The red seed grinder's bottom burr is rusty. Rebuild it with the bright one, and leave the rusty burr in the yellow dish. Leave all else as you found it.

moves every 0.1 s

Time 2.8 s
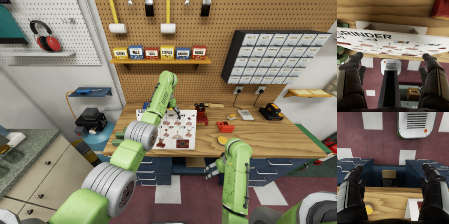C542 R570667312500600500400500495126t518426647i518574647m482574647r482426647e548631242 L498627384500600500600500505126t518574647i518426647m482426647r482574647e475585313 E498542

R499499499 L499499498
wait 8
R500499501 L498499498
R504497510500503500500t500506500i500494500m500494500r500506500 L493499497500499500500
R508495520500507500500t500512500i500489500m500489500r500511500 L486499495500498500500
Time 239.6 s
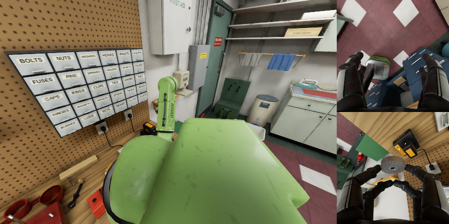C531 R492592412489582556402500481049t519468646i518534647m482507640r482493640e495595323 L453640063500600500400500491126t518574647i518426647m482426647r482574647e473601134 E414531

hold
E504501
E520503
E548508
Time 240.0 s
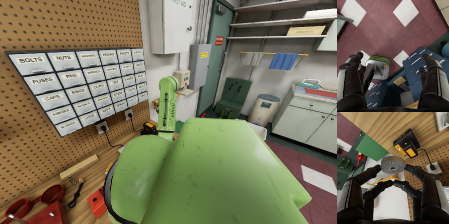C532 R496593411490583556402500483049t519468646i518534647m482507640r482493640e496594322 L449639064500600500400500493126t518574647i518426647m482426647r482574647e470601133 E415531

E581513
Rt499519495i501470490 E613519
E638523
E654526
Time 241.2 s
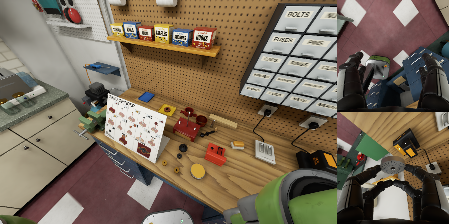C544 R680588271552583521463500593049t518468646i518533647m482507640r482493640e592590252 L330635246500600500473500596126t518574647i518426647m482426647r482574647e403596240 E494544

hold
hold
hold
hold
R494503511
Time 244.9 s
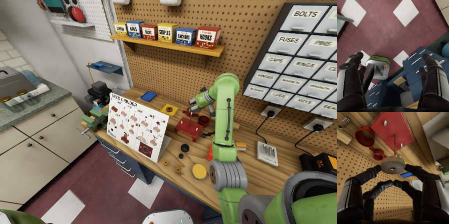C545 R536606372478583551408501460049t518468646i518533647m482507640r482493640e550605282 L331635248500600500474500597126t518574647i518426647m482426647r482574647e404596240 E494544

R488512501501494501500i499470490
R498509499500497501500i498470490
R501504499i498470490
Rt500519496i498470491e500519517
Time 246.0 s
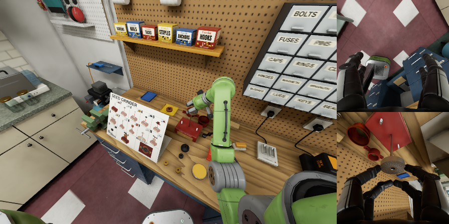C545 R534609372475583550410500456049t518467647i518533646m482507640r482493640e549607282 L331635248500600500474500597126t518574647i518426647m482426647r482574647e404596240 E494544

Ri498471491
Ri498471491
Ri498471491e500520517
R502500498i498471491
Ri498471491
Ri498471491
Ri498471491
Ri498471491
R501499501i498471491
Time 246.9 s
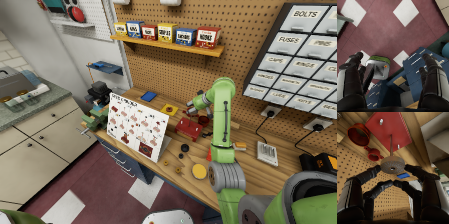C545 R534610372475583550410500456049t518467647i518533646m482507640r482493640e549608281 L331635248500600500474500597126t518574647i518426647m482426647r482574647e404596240 E494544

R500500506i497471491
R500502507i497471491
R501506505i497471491
R501509502i497471491
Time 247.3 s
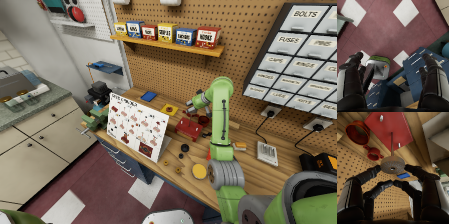C545 R534611375475583550410500456049t518467647i518533646m482507640r482493640e549608283 L331635248500600500474500597126t518574647i518426647m482426647r482574647e404596240 E494544

R501511500i497471491
R501517498i497471491
R501523498i497471491
R501528499i497471491
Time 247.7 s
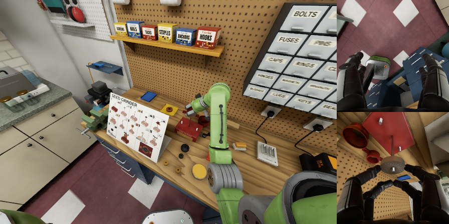C545 R533619375475583550410500456049t518467647i518533646m482507640r482493640e549612281 L331635248500600500474500597126t518574647i518426647m482426647r482574647e404596240 E494544

R502529499i497471491
R502528499i497471491
R501528498i497471491
R501528498i497471491
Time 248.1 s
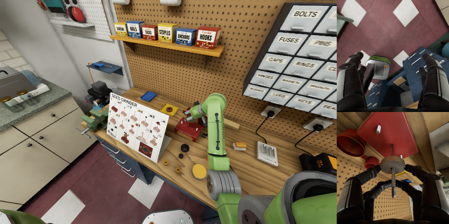C545 R533631375475583550410500456049t518467647i518533646m482507640r482493640e549619277 L331635248500600500474500597126t518574647i518426647m482426647r482574647e404596240 E494544

R501529498i497471491
R501528499i497471491
R501527499i497471491
R501522499i497471491
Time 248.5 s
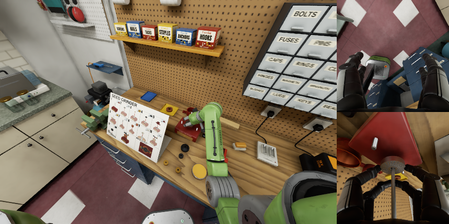C545 R533643375475583550410500456049t518467647i518533646m482507640r482493640e549624274 L331635248500600500474500597126t518574647i518426647m482426647r482574647e404596240 E494544

R502516499i497471491
R502508499i497471491
R501503498i497471491
Ri497471491
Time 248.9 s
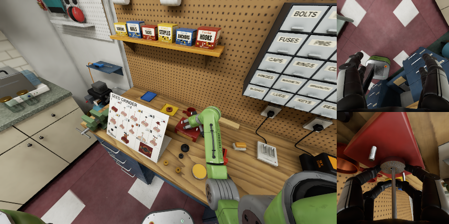C545 R534648375475583551410500456049t518467647i518533646m482507640r482493640e549626272 L331635248500600500474500597126t518574647i518426647m482426647r482574647e404596240 E494544

Ri497471491
Ri496471491
Rt500510498i498485497
Rt500499500i500499500m500499500r500501500
Ri500501500m500501500r500499500
Rt500499500i500501500m500502500r500498500
Rt500499500i500502500m500503500r500497500
Rt500498500i500502500m500503501r500497501
Rt500492500i500509500m500517504r500483504
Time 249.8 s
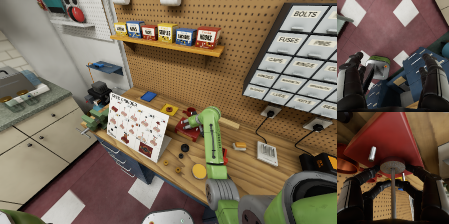C545 R533648375475583550410500456056t518464647i518536647m482511641r482489641e549626272 L331635248500600500474500597126t518574647i518426647m482426647r482574647e404596240 E494544

Rt500489499i500514499m500528505r500472505
Rt500493499i500515499m500526504r500474504
Rt500499500i500508500m500517502r500482502
Rt500503500i500499500m500509501
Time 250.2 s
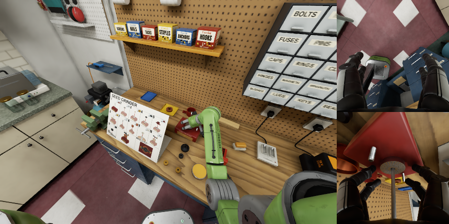C545 R533648375475583550410500456079t518456647i518550646m482538646r482461646e549626272 L331635248500600500474500597126t518574647i518426647m482426647r482574647e404596240 E494544

Ri500494500
Ri500493500r500498500
Ri500495500
hold
hold
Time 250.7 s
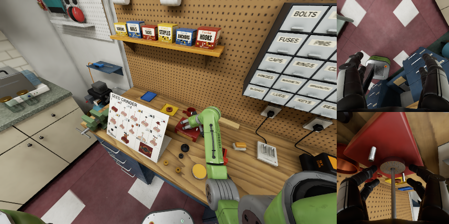C545 R533648375475583550410500456070t518458646i518543646m482541646r482459646e549626272 L331635248500600500474500597126t518574647i518426647m482426647r482574647e404596240 E494544

R503494496
R505488493
R506485490
R505485490
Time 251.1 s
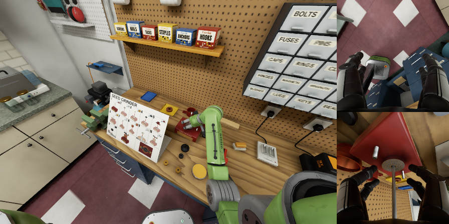C545 R535644373475583551410500456069t518458646i518543646m482541646r482459646e549625271 L331635248500600500474500597126t518574647i518426647m482426647r482574647e404596240 E494544

R503490493
hold
hold
hold
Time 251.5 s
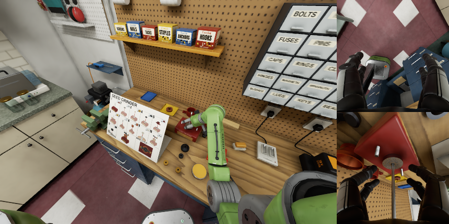C545 R535642371475583551410500456069t518458646i518543646m482541646r482459646e549624271 L331635248500600500474500597126t518574647i518426647m482426647r482574647e404596241 E494544

hold
Rm500501500r500499500
Rt500495501i500504501m500505501r500495501
Rt500485503i500514503m500516503r500484503
Rt500477502i500525502m500525502r500475502
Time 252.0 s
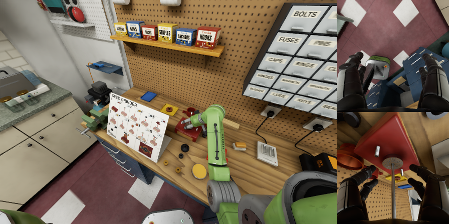C545 R535642371475583550410500456074t518455647i518545647m482544647r482456647e549624271 L331635248500600500474500597126t518574647i518426647m482426647r482574647e404596241 E494544

Rt500476499i500525499m500526499r500474499
Rt500483497i500517497m500517497
Rt500491498i500508498r500492498
hold
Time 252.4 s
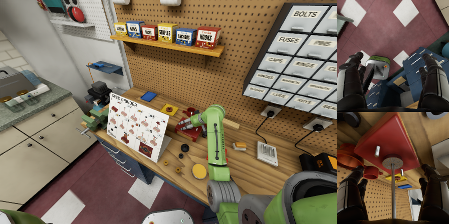C545 R535642371475583550410500456126t518427647i518572647m482572647r482428647e549624271 L331635248500600500474500597126t518574647i518426647m482426647r482574647e404596240 E494544

hold
R505487492t500506500i500497500m500497500r500502500
R509473484t500512500i500491500m500491500r500508500
R512459477501501500500t500512500i500488500m500488500r500511500
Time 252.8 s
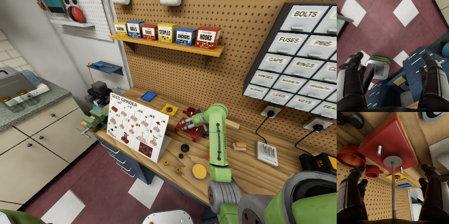C545 R537637368475583551410500456122t518432647i518570647m482570647r482430647e550623269 L331635248500600500474500597126t518574647i518426647m482426647r482574647e404596240 E494544

R512453475501502500500t500509500i500489500m500489500r500510500
R511448477t500506500i500489500m500489500r500510500e502483502
R508449482500502500500t500505500i500489500m500489500r500510500e503484511
R502457493t500505500i500489500m500489500r500510500e502484517
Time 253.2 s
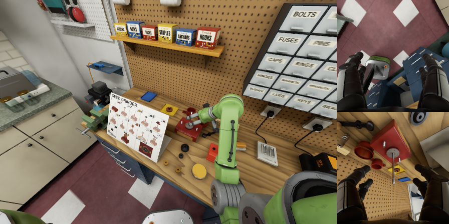C545 R541617360477582553409501459097t518443647i518555647m482555647r482444647e551617270 L331635248500600500474500597126t518574647i518426647m482426647r482574647e403596241 E494544

R496468505500501501500t500506499i500489499m500489499r500510499e500485521
R489481518500502501500t500507500i500489495m500489495r500510498
R483493529t500508500i500488490m500488490r500511493
R478503538500502500500t500508499i500487485m500487485r500513487
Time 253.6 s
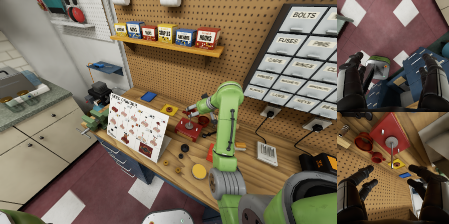C545 R536609366477582553408500461073t518451647i518540642m482540642r482457644e549612279 L331636248500600500474500597126t518574647i518426647m482426647r482574647e403597241 E494544

R475511544501503500500t500508495i500489489m500489489r500512486
R474517546502504500500t500508492i500490494m500490494r500511491
R475520545t500509489i500497498m500497498r500510496
R476522544502503501500t500512488i500495499m500496499r500503498
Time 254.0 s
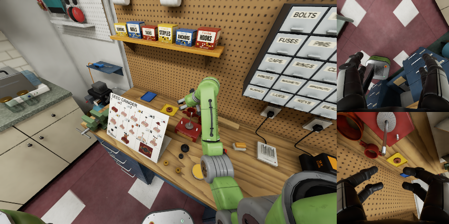C545 R525615384480582553407500464049t518463639i518527631m482527631r482472631e544612291 L331635248500600500474500597126t518574647i518426647m482426647r482574647e404597240 E494544

R476523544503503501500t500510492m500497500r500504499
R476525544503503500500t500508496i500497500m500497500r500502500
R476525544503503500500t500505499
R476526544503503500500t500496503i500495499m500495499r500504499
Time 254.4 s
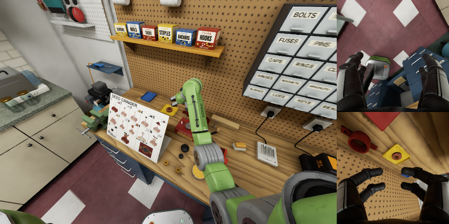C545 R516624401481581555405500468035t518473631i518524630m482525631r482475630e539611302 L331635248500600500474500597126t518574647i518426647m482426647r482574647e404597240 E494544

R476526544503503501500t500502500i500499500m500499500r500501500
R477526543502503501500i500501500
R478525541502502500500
R482521533m500501500r500499500
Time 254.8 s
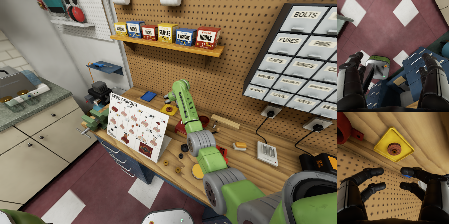C545 R506635419483581556404500471032t518475631i518523630m482523630r482477630e533604313 L331635248500600500474500597126t518574647i518426647m482426647r482574647e404597240 E494544

R487516524502501500500
R494508512
hold
R502499499
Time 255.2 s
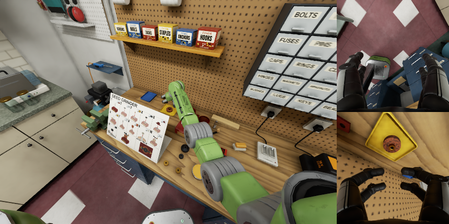C545 R501641428484580557404500472032t518476630i518524630m482524630r482476630e531599317 L331635247500600500474500597126t518574647i518426647m482426647r482574647e404597240 E494544

R502499499
hold
R501505499e500508501 L501504500e499506501
R501513499e500516501 L501513499e499514501
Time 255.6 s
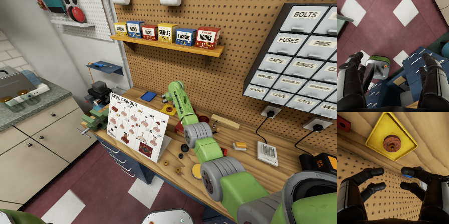C545 R501640428484580558404500472032t518476630i518524630m482524630r482476630e530599318 L331635248500600500474500597126t518574647i518426647m482426647r482574647e404597240 E494544

R501521499e500522501 L501520499e499521501
R501520500e500520501 L501520499e499521501
R501516499e500517501 L501516499e499518501
R501507499 L502508499
